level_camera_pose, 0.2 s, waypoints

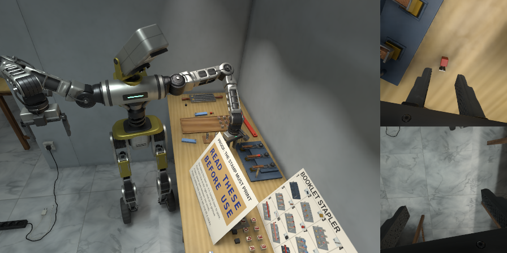R -500 589 660, 0 100 0, 95 0 31, 110. L 271 940 986, 0 100 0, -88 0 -48, 37. Base. Camera 1009, 2 63 78, 100 -4 0
R375647415500600500595500531110 L568735496500600500412500452037 B500500500

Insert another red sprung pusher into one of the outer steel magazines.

L568735496500600500413500451030
